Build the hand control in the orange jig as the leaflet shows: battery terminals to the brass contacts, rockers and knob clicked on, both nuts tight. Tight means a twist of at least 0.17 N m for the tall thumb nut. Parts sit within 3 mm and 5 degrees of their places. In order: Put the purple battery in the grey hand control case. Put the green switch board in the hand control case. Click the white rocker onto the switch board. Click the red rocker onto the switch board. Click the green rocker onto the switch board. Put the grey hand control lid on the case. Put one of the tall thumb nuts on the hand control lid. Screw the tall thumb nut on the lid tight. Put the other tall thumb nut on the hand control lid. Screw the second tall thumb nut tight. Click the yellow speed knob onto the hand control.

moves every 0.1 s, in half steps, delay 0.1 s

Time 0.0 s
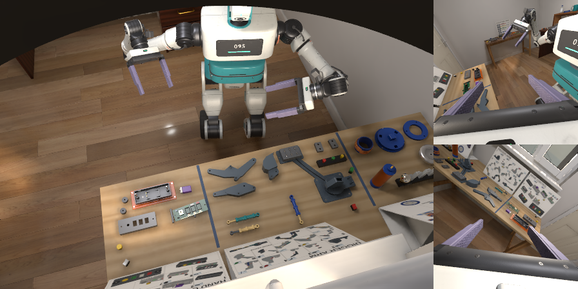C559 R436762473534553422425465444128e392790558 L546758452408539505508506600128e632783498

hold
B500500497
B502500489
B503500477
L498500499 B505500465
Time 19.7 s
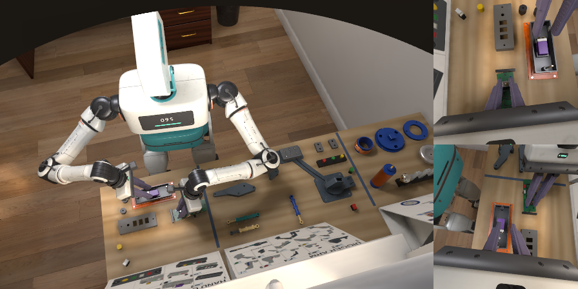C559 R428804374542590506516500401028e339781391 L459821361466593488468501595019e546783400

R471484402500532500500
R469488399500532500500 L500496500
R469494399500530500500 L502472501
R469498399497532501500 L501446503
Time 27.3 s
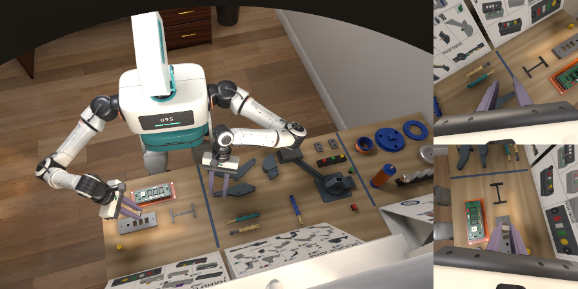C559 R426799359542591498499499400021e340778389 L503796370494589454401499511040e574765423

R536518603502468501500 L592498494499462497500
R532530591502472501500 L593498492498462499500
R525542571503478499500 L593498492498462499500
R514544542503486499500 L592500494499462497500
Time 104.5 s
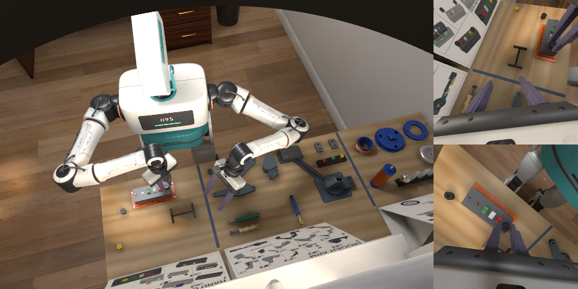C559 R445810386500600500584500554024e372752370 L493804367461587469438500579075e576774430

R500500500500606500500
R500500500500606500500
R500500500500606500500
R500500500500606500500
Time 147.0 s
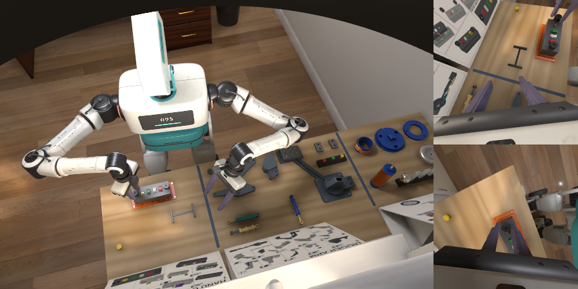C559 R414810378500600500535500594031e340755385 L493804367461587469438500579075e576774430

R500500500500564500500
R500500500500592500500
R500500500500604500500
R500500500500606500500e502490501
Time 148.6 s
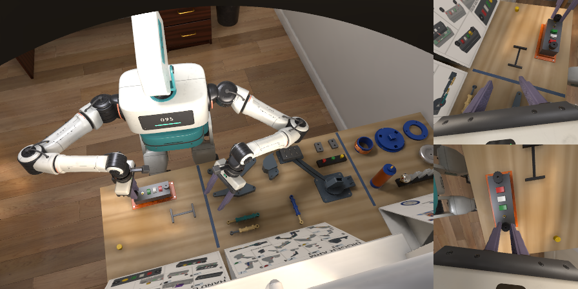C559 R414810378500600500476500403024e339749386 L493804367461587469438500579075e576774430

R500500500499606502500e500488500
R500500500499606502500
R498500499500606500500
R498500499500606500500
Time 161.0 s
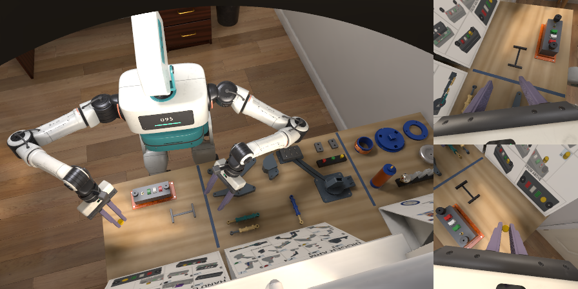C559 R409799348536591477447499415020e323751404 L493804367461587469438500579075e576774430

R520498548501464498500
R520500550500464500500
R520502550502466501500
R522504551502464501500
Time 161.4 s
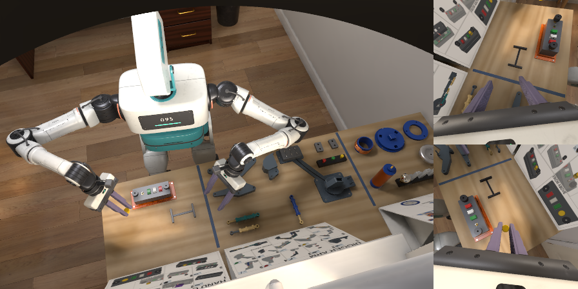C559 R413799358541591487472499404020e322751404 L493804367461587469438500579075e576774430

R520506550500464500500
R520506550500464500500
R519506552500464500500
R518508549500464500500
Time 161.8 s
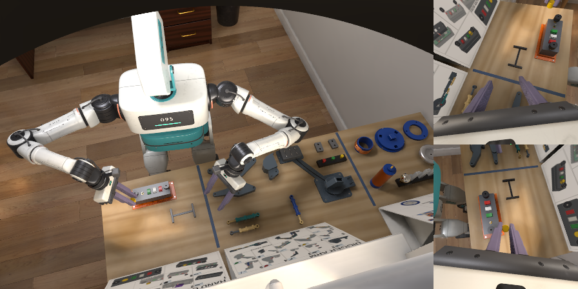C559 R418800370542591499499499400020e323752403 L493804367461587469438500579075e576774430

R517514547503466499500
R516520542503470499500
R511528528500482500500
R505532510500492500500
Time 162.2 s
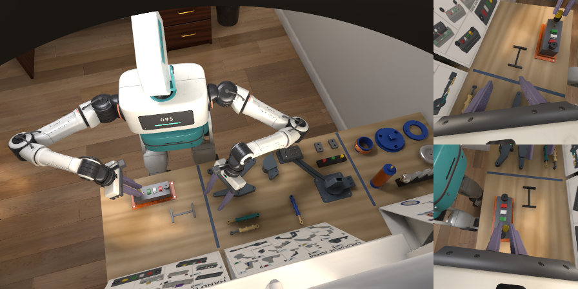C559 R421803379542590509522500403020e325754401 L493804367461587469438500579075e576774430

R499524502
R498512499
hold
hold
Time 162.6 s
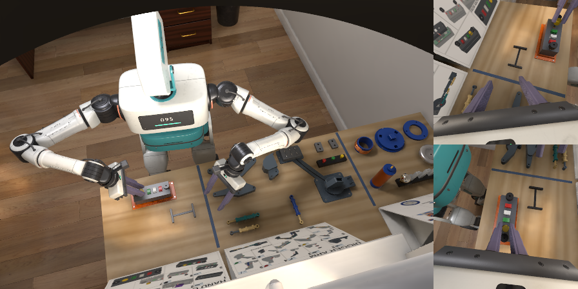C559 R422808380541590510524500403020e324755401 L493804367461587469438500579075e576774430

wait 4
R500502500
R503502499
R502502501
hold
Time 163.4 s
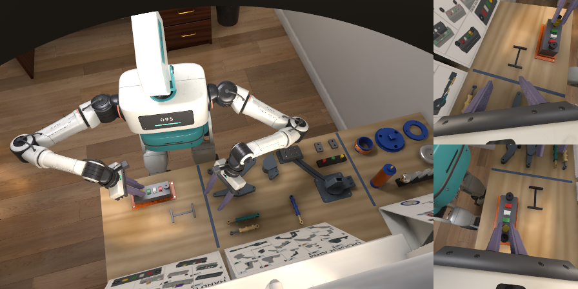C559 R422808380541590510524500403020e325755401 L493804367461587469438500579075e576774430

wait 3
R501502498
R501508498
R500512500
hold
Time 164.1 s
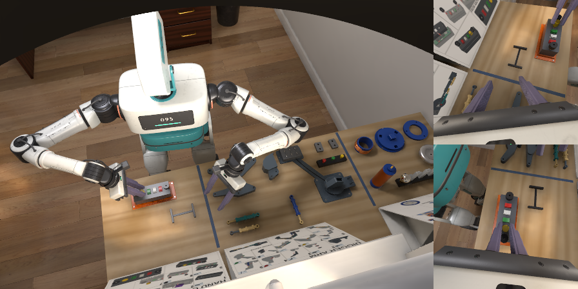C559 R422810380541590511524500403020e325756401 L493804367461587469438500579075e576774430

hold
hold
R500506500
R500514500e499498502
R500516500
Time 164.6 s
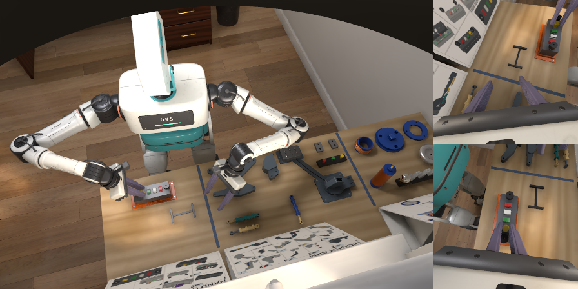C559 R422811380541590510524500403020e324756401 L493804367461587469438500579075e576774430

R500516500
R502522501
R502524501
R502518501499500502500
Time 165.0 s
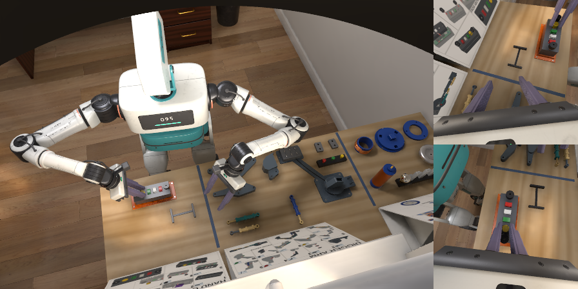C559 R422812380542590510524500403020e324756401 L493804367461587469438500579075e576774430

R500512500
R500506500
R498500499
R498498499
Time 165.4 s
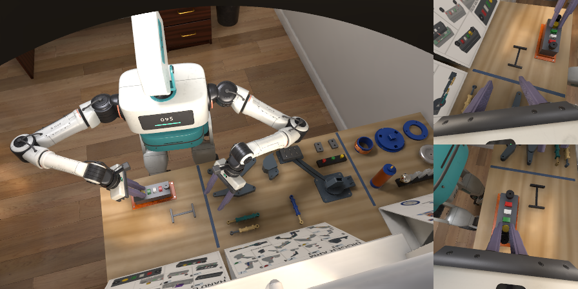C559 R422812380542590510524500403020e324756401 L493804367461587469438500579075e576774430

hold
hold
R500500500500500500518
hold
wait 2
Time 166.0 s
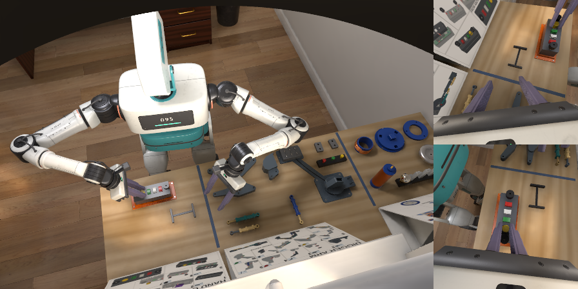C559 R422812380542590510524500403021e324756401 L493804367461587469438500579075e576774430

hold
hold
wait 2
R500472500
R496448494
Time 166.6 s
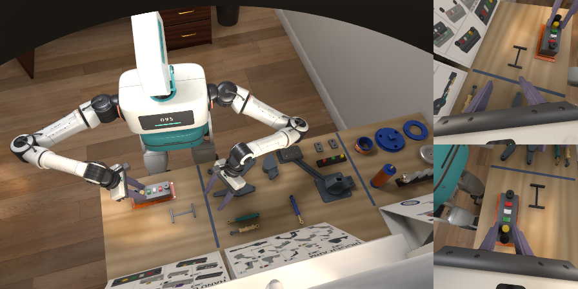C559 R422811380541590510524500403038e324755401 L493804367461587469438500579075e576774430

R477452464501504496500
R459470431503506493500
R450486417503506491500
R451498420501504492500
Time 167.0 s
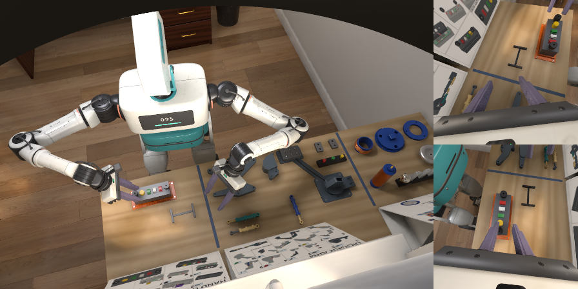C559 R416802370545589510521500402038e323755404 L493804367461587469438500579075e576774430

R462510441500504494500
R477518466
R491512484
hold
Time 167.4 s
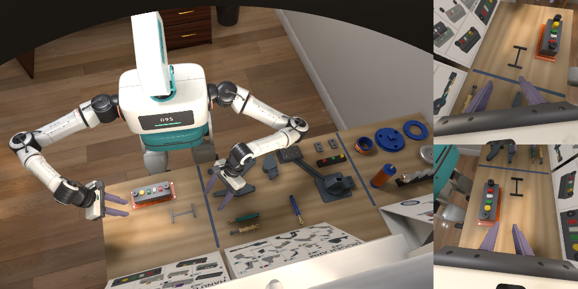C559 R409804359549587510519500402038e322756404 L493804367461587469438500579075e576774430

hold
hold
hold
hold
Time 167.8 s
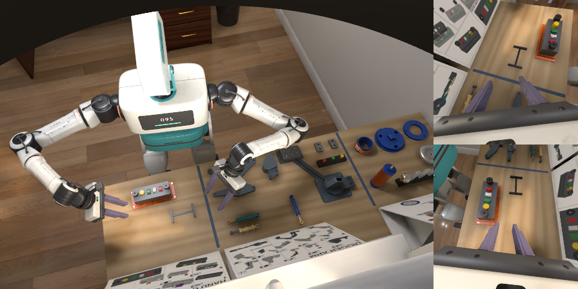C559 R409804359549587509519500402038e322756404 L493804367461587469438500579075e576774430

hold
hold
hold
hold
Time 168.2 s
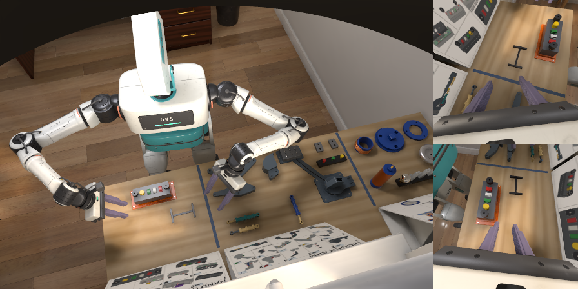C559 R409804359549587509519500402038e322756404 L493804367461587469438500579075e576774430

hold
hold
hold
hold
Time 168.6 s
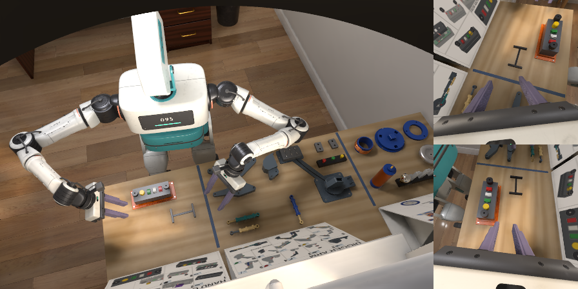C559 R409804359549587509519500402038e322756404 L493804367461587469438500579075e576774430

done
